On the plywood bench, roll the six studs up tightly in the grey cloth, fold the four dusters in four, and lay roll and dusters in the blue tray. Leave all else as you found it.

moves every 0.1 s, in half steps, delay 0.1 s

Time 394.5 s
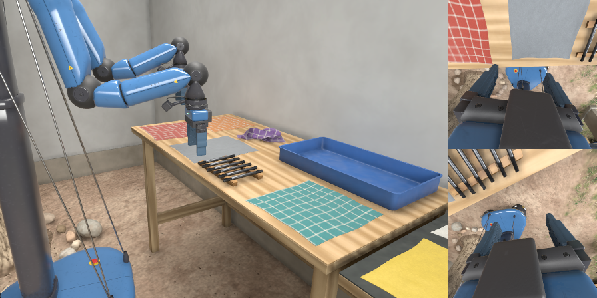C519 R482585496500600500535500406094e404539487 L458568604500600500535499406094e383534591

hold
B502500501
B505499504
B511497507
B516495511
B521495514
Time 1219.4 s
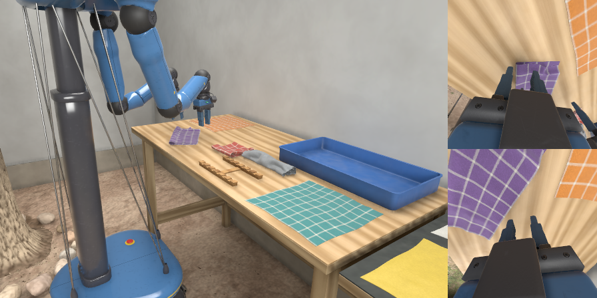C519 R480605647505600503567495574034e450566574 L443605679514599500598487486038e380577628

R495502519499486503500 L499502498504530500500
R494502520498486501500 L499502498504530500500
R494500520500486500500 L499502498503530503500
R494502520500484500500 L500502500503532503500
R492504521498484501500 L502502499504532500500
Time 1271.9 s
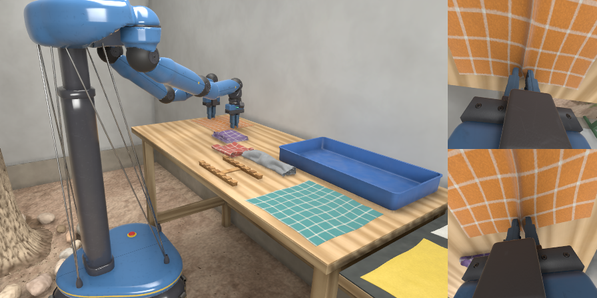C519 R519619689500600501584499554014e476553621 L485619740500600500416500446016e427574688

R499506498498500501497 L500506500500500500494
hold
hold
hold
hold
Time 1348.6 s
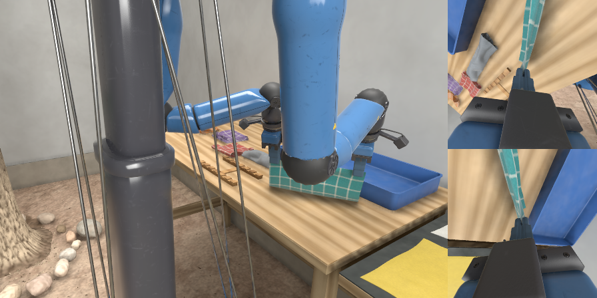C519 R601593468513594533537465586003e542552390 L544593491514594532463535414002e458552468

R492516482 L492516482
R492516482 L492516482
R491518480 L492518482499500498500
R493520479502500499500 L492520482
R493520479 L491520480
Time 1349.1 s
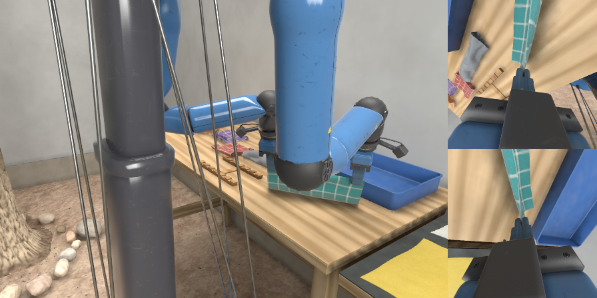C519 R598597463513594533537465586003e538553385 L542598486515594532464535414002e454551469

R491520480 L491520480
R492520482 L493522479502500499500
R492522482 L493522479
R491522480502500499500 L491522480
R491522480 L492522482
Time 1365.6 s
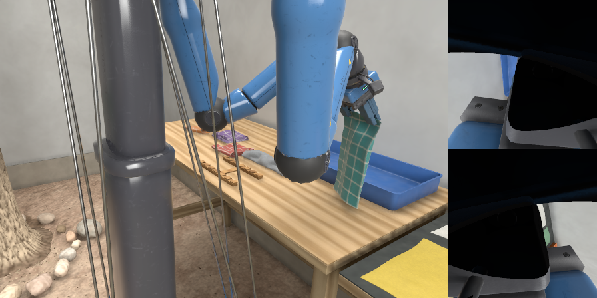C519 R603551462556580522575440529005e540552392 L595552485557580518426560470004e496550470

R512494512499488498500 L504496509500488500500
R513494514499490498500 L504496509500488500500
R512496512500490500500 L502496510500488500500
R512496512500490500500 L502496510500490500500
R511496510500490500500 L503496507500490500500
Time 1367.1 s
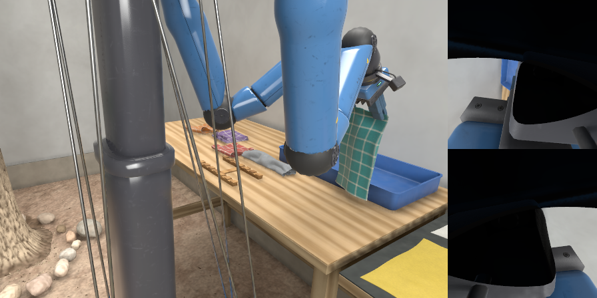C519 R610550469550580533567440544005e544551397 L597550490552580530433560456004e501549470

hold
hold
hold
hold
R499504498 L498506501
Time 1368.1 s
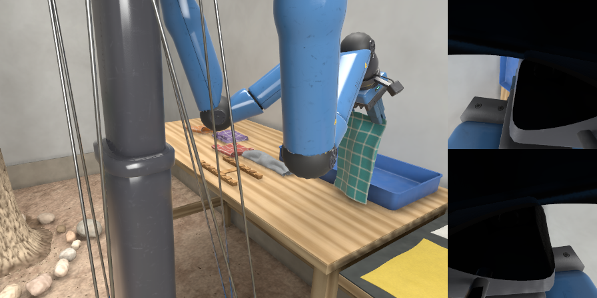C519 R609553468550580533567440544005e543551394 L596553490552580529433560456004e499550470

R488514492 L486514493
R484512489 L483512490
R479512487 L479512487
R476512484 L477512486
R476510484 L476510484
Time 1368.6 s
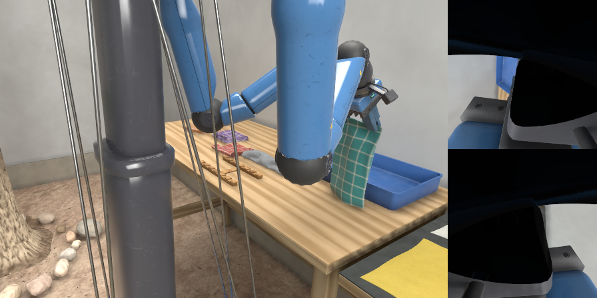C519 R605558466550580533567440544005e539552389 L592558487552580529433560456004e493551469

R476512484 L476510484
R476514484 L477514486
R477516486 L477518486
R477520486499500503500 L477520486498498501500
R476522484 L474522485
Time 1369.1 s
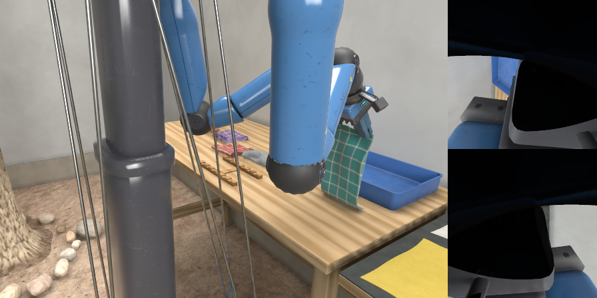C519 R598561462550580533567440544005e534553382 L586561483552580530433560456004e485553468

R475524483499500503500 L474522485499500503500
R475524483497500503500 L474524485497500503500
R473524483497498503500 L473524483497500503500
R473526483498500505500 L473526483498500505500
R475528483496500506500 L474528485496500506500
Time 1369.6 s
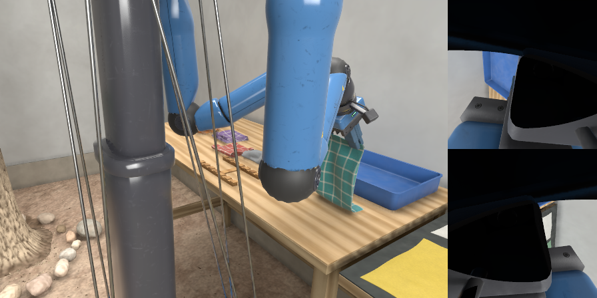C519 R591568457548582531569443545005e530553375 L578568479550582528432557454004e477553468

R475528483495500504500 L474530485496500506500
R474528485495500504500 L474528485496500506500
R473530483496500506500 L474528485496500506500
R476528484496500506500 L476528484496500506500
R476528484496498506500 L477528486496500506500
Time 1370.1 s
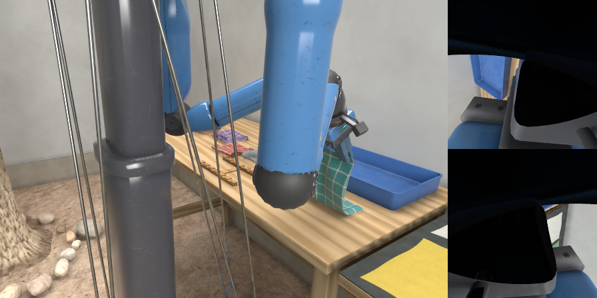C519 R584576453544585529572448546005e527553368 L571576474545586525429552453004e470553469

R478526485496498506500 L477526488498500505500
R481526486496500506500 L479526487498500505500
R482524488496500506500 L480524489496500506500
R482522488 L482522488495500504500
R484520489497500503500 L484520489497498503500
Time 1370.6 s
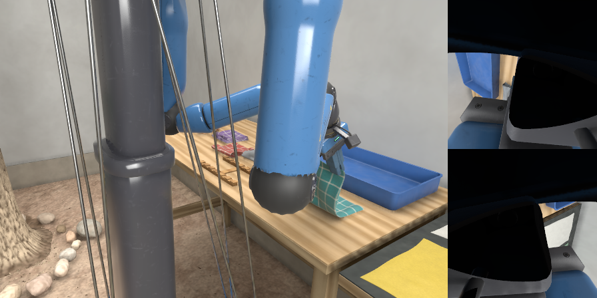C519 R578583449538589526574454548005e525552363 L565583471541589523426546452004e466553470

R485518491495500504500 L485518491498498505500
R488514492498500505500 L489514494
R490512493497500503500 L491512495497500503500
R496508495
L497502499
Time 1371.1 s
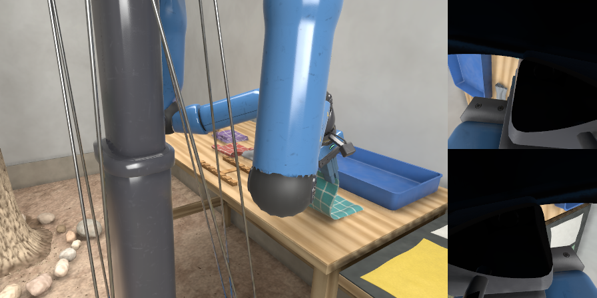C519 R575588447535590524576457549005e525551361 L562588468537591521424542450004e463553470

hold
hold
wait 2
R504502505501500502500 L504502505
R510506509499500503500 L510506509498500501500
R516508511497500503500 L516510512499500503500
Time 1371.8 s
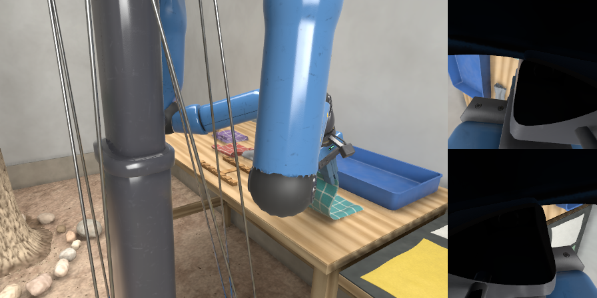C519 R575588447535591524576458549005e525551361 L562589468537591520424542450004e463553470

R519512514497500503500 L520512515498500505500
R522514515497500503500 L521514517
R522514516497500503500 L521516517497500503500
R522516516498500505500 L521516517498500505500
R522516515498500505500 L521516517498500505500
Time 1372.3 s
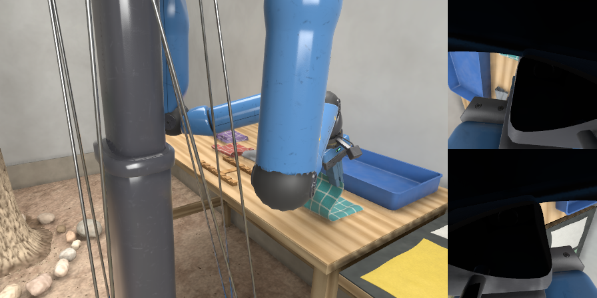C519 R580592451532592521578462550005e527553368 L567592472534592518423538449004e469553469

R520518515497500503500 L520516515497500503500
R520520515495500504500 L520518515497500503500
R520520515495500504500 L520520515498500505500
R520522515498500505500 L520522515498500505500
R520522515498500505500 L520522515496500506500
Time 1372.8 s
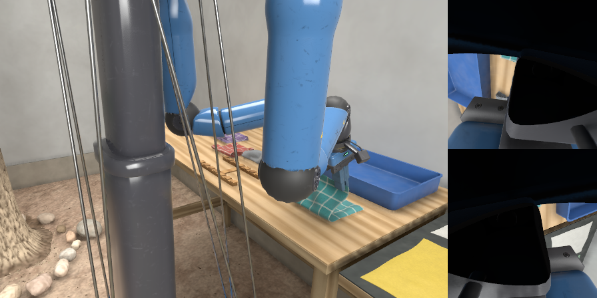C519 R585597455528594519579466551005e531553376 L572597476530594516421534448004e476553469

R521522513496500506500 L520524515
R519522514 L520522515497500503500
R519522514497500503500 L519520514498500505500
R516520511497500503500 L516520512498500505500
R516518511497500503500 L516520512497502503500
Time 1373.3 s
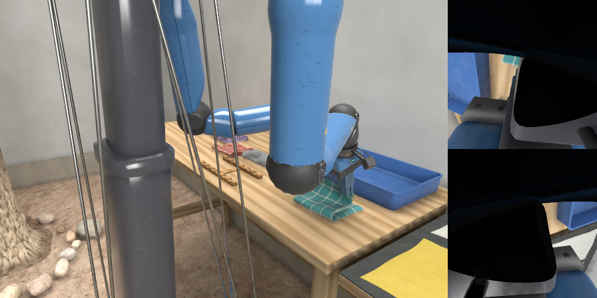C519 R591604460523596516581472552005e535553383 L578604481525596513419528448004e484553469

R516520511498502505500 L516520512497502503500
R516518511498504505500 L519518514497502503500
R513518510497504503500 L516518512498504505500
R512518508497504503500 L516516511498504505500
R511516506497504503500 L513516510
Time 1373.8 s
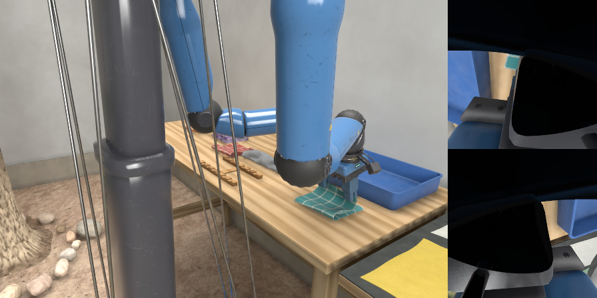C519 R596609463519597513583476551005e539552389 L583610484521597510417523449004e491551470

R511514506497502503500 L512514508499502503500
R509514505 L510514507499502503500
R509512505499500503500 L509512505499500503500
R509512505497500503500 L507512506497500503500
R506512504497500503500 L507512506497500503500
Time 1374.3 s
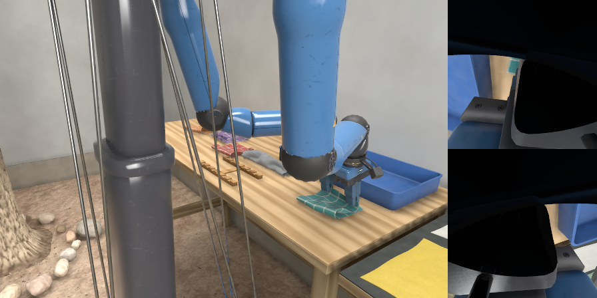C519 R599614465517598511584480550005e542551393 L587614486518598508416520450004e497550472

R504510505499500503500 L504510505499500503500
R503506503 L503506503
R502502499 L501502502
hold
hold
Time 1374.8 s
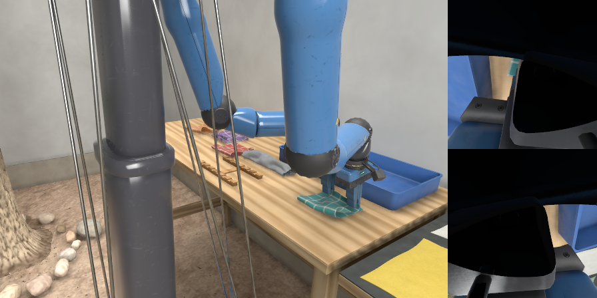C519 R600616466515598510585482550005e544551395 L588616487517598507415518450004e500549472

hold
R500502500 L498502501
R500504500 L498506501
R500504500 L498506501
R500504500498500501510 L499504503500500500510
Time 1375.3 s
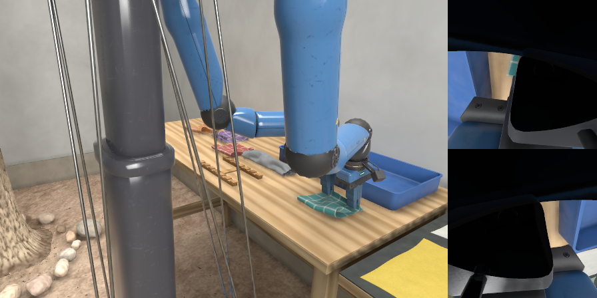C519 R600617466515598510585482550005e544551395 L588617487517598507415518450004e499549472

R503502501498500501503 L502502504500500500504
R505500502500500500514 L504500505500500500515
R508498503 L507498506
R509498505500500500527 L510498507501500502528
R511498506 L511498506
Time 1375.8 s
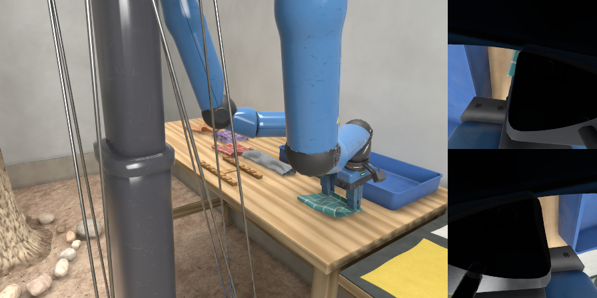C519 R601617466515598510585482550006e545550396 L589617488517598506415518450007e500549473

R511498506500500500522 L511498506500500500520
R509498505 L507498506
R504496505 L506498504
R503492503 L505494502
R502488504 L503490501
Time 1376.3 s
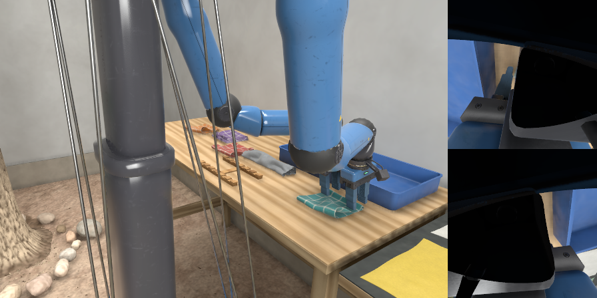C519 R603617468515598510585482550038e547550398 L591617490516598506415517450038e503548473

R501482502 L501484502
R500478500 L501478502
R500474500 L500472500
R500472500 L500470500
R500472500 L500472500
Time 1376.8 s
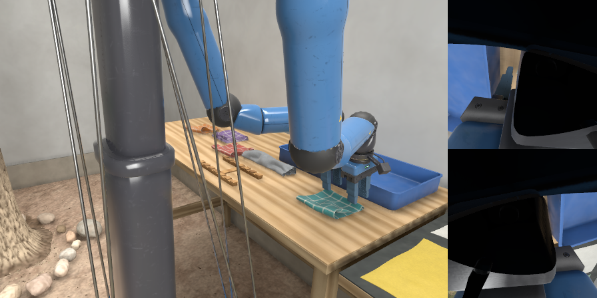C519 R604612468515598510585482550038e547550398 L592613490516598507415517450038e503548473

R500474500 L500474500
R501478502 L500478500
R501482502 L500482500
R500490500 L502490499
hold
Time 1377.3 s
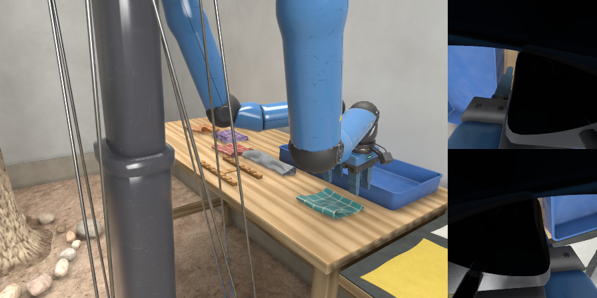C519 R604605468515598510585482550038e547550399 L591605490516598507415517450038e503548473

hold
hold
R497496497 L495490502
R493490494 L489478505
R489486494 L484470507
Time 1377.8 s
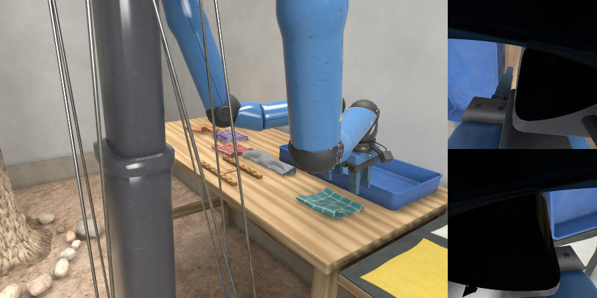C519 R603604468515598510585482550038e547550398 L591603490516598507415517450038e503548473

R485486491 L478466510
R484488489 L474468511
R484490489 L473470514
R483494492 L471472519
R482498493 L468476523
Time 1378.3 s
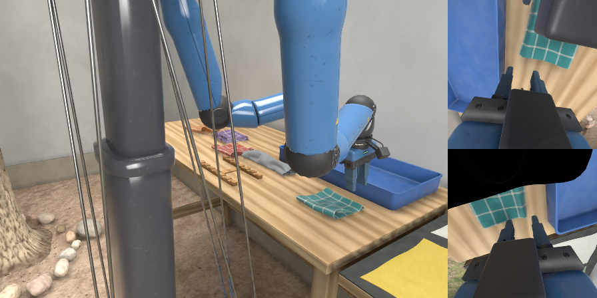C519 R599601465515598510585482550038e544551395 L585595494517598507415518450038e498550474

R477502493 L463476529
R475500493499500503500 L456476534502498499500
R472500495 L450476541
R470502496498498501503 L446478546502498499503
R468502497 L443478549504498498500
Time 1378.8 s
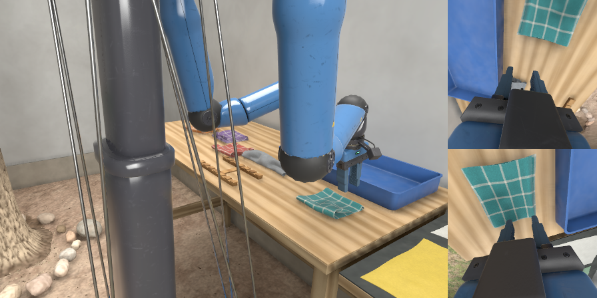C519 R593601464514599509585484550038e541552392 L573588503517598507416519450038e491551474

R468500497498498501500 L440480552504498498500
R466500497499498503500 L439480555
R467502499499498503500 L440480557504498498500
R467502499 L440482557504498498500
R467502499498498501503 L441484554504498498500
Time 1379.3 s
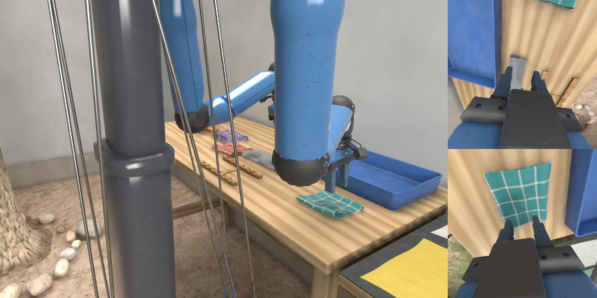C519 R584602463512599508584485552041e538552389 L556582518519598510417522449041e481553473

R470502500 L444484553504498498500
R472500501499498503500 L448486551502498499503
R474500500 L452488545502498499500
R477502502499498503500 L457490541504498498500
R480502500 L463492536
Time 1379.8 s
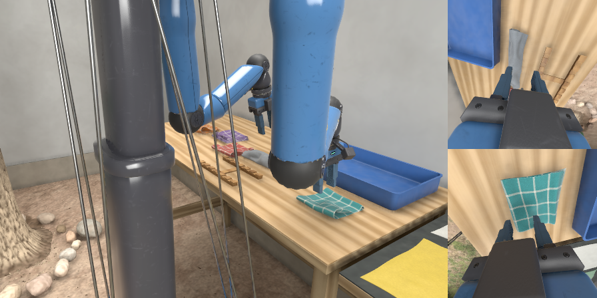C519 R576602463511599507583487554044e536553387 L541578532521597513418525448041e477553473

R483502501498500501500 L471494528502498499500
R491500500 L483496516
hold
hold
R500500500
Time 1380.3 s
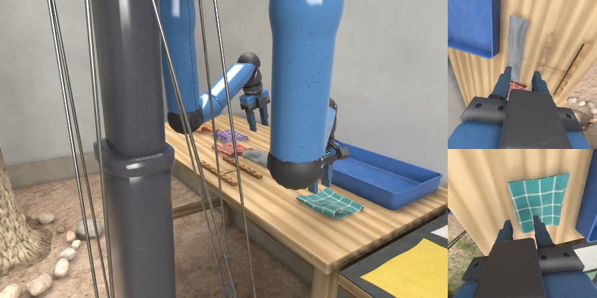C519 R573602463510599506583488554044e535553387 L536578537522597514419526447044e477553473

hold
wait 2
R501500497
B500502500
R502500495 L500500500 B500503500
R504498494 B501504500
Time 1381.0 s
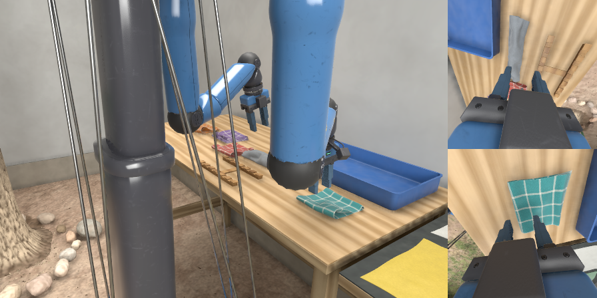C519 R573602463510599506583488554044e535553387 L536577537522597514419526447044e476553473

R503498492 B501504500
R504500489 B501506500
R506500489 B501506500
R506500489 B501507500
R507500486 B501508500
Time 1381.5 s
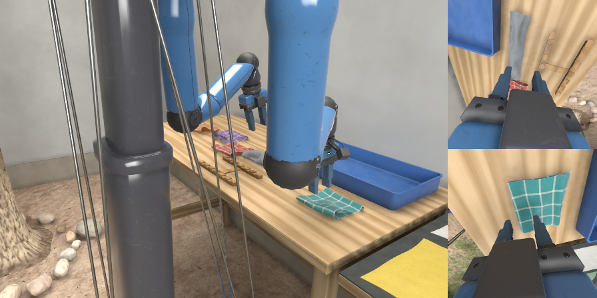C519 R573602463510599506583488554044e534553387 L535578540522597514419526447044e475553476

R508500483 B501509500
R507500482 B501509500
R507500482 B501510500
R509498481 B501511500
R510500478 B502512499
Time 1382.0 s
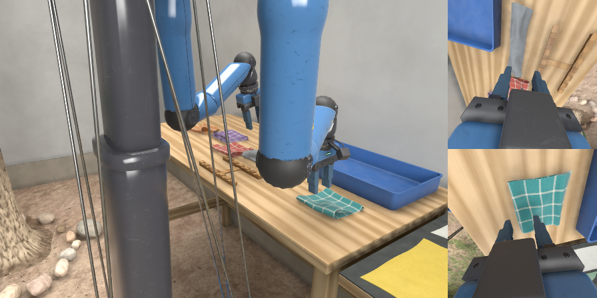C519 R573602463510599507583488554044e530553389 L533578544522597514419526447044e473553480

R510500478 B502513499
R512500477 B502513500
R511500475 B502513500
R510500474 B502514500
R512500473 B502515500
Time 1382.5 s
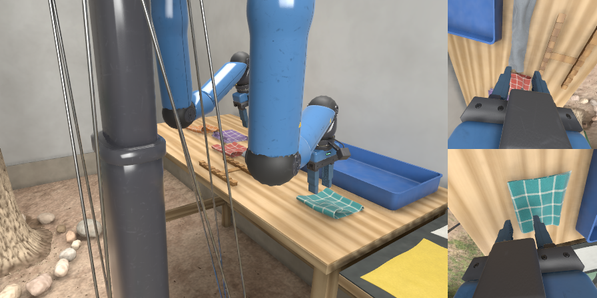C519 R573602463510599507583488554044e525553392 L530578550522597514419526447044e470553487

R512498473 B502515500
R512498473 B502515500
R514500472 B502516500
R514500472 B502516500
R513500470 B502516500
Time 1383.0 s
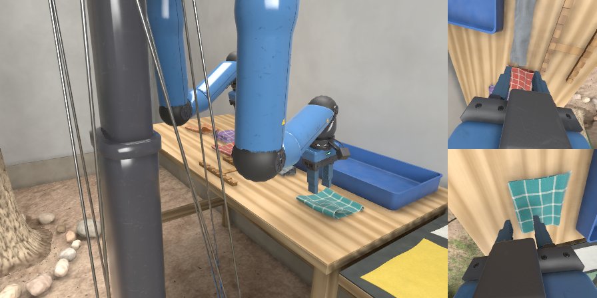C519 R573602463510599507583488554044e519553396 L527578558522597514419526447044e466553494

R513500470 B502517500
R515500469 B502517499
R513500470 B502517499
R513500470 B503517500
R515500469500500500500 B503517500
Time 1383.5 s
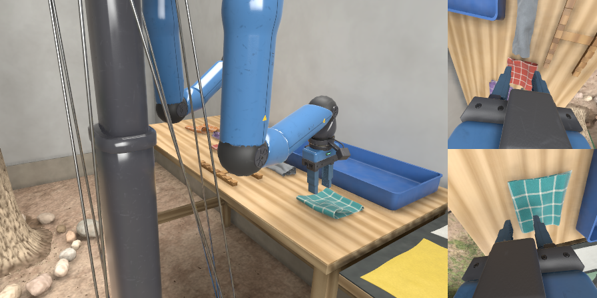C519 R573602463510599507583488554044e512553402 L522578567522597514419526448044e463553503

R515500469 B502516500
R515500469 B502516500
R513498470 B502517500
R513498470 B502517500
R513500470 B502516500
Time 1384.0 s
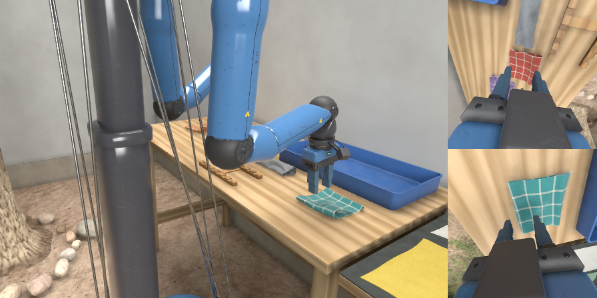C519 R573602463510599507583488554044e505553409 L519578575522597514419526448044e459553511

R514500472 B502516500
R514500472 B502516499
R512500473 B502515499
R510500474 B502514500
R513500475 B502514500
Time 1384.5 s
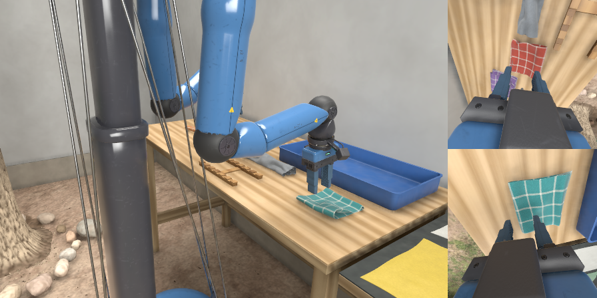C519 R572602463510599507583488554044e499552418 L515578583522597514419526448044e455553519

R511500475 B502514500
R511500475 B502513500
R510498478 B502512500
R510498478 B502512500
R510500478 B501511500
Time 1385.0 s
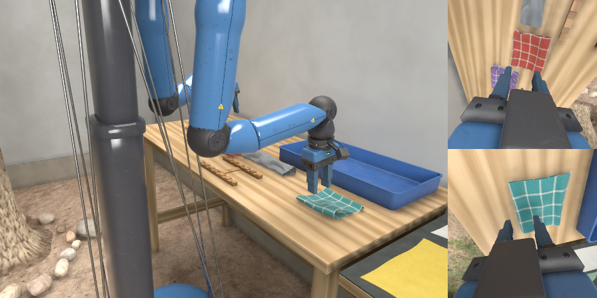C519 R572602463510599507583488554044e495552426 L512578590522597514419526448044e452553526

R509500481 B501510500
R508500483 B501510500
R506500484 B501509500
R507500486 B501508500
R505500487 B501507500
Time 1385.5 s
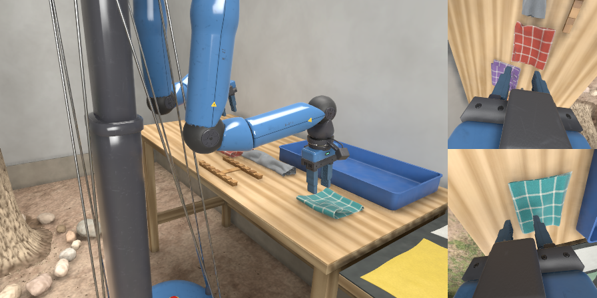C519 R572602463510599507583488554044e492552432 L509578595522597514419526448044e449553531

R506500489 B501507500
R504500489 B501506500
R503498492 B501505500
R503498492 B501503500
R504500494 B500502500
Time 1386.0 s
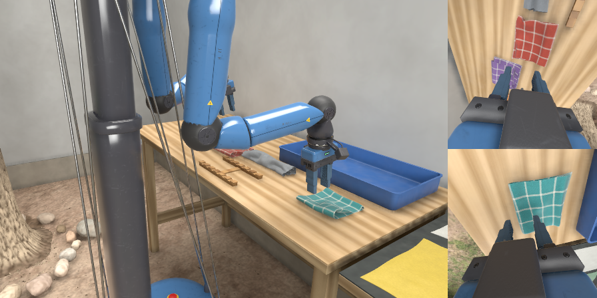C519 R572602464510599506583488554044e490552436 L508578598522597514419526448044e448553534

B500502500
R501500497
hold
hold
hold
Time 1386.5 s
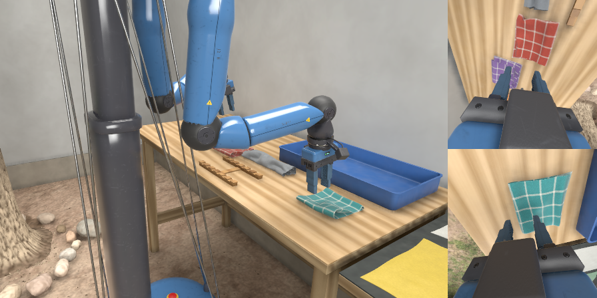C519 R572602463510599506584488554044e490552437 L507578599522597514419526448044e447553535

R500498500 L500504500
Re503514501 L500512500e500514500
Re503526501 L500522500e500524500
Re505532502 L500528500e501532502
Re507534501 L500530500e500534500
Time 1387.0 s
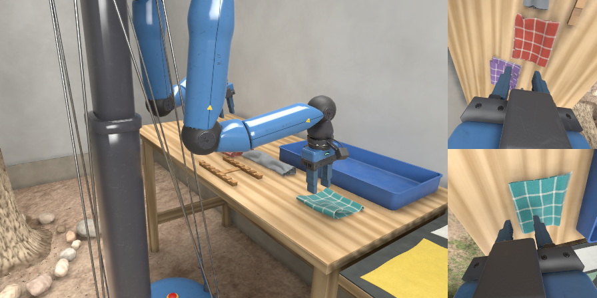C519 R572602463511599506583488554044e491555437 L507581599522597514419526448044e447556535

Re508536503 L500534500e500536500
Re508536503 L500534500e500536500
Re510534502 L500532500e500532500
R500500500e508528503 L500526500e500528500
R500502500e507522501 L500518500e500520500
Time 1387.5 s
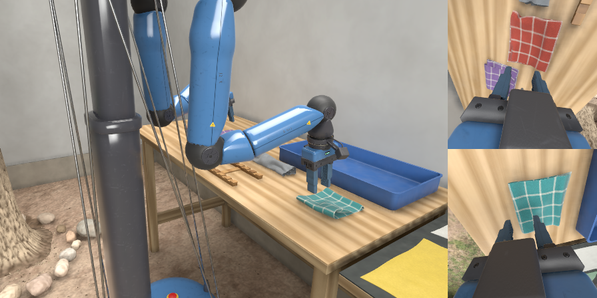C519 R572602463511599506583488554044e492565437 L507591599522597514419526448044e447565535

Re504512500 L500510500e500512500
hold
hold
R500508500
R500518500
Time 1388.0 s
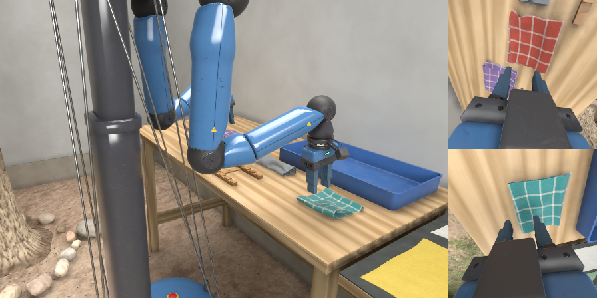C519 R572602463510599506583488554044e493568438 L507592599522597514419526448044e447568535

R500524500499500503500
R500528500
R500530500499500503500
R500530500
R501526502
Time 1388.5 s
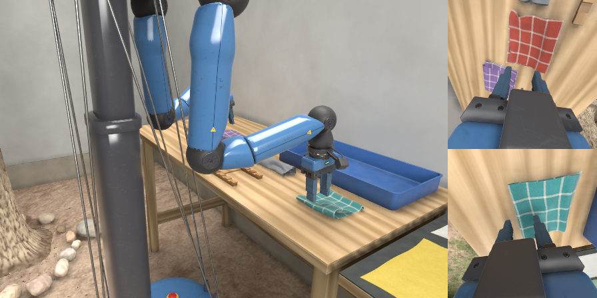C519 R572610464508600506584490554044e493568437 L507593599522597514419526448044e447568535

R498524501498500501500
R500520500
R500516500
R500512500
R500512500
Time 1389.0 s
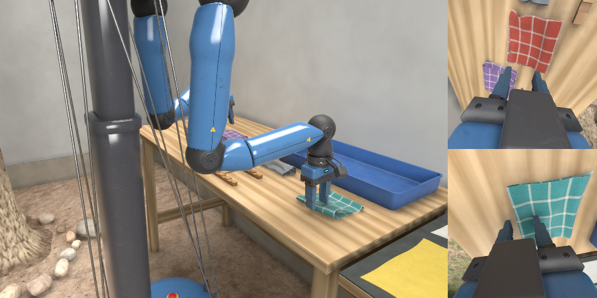C519 R573616464508600505584491554044e493568437 L507593599522597514419526448044e447568535

R499510498
R499508498
R500508500
R500506500
R500504500
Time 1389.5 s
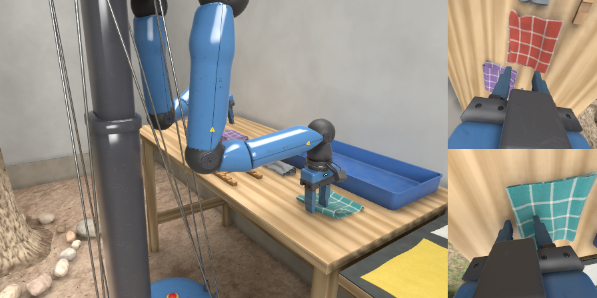C519 R573618464508600505584491554044e492568437 L507593599522597514419526448044e447568535

R500504500
hold
hold
R501502502502500499496
R503502503503500497491
R506502504
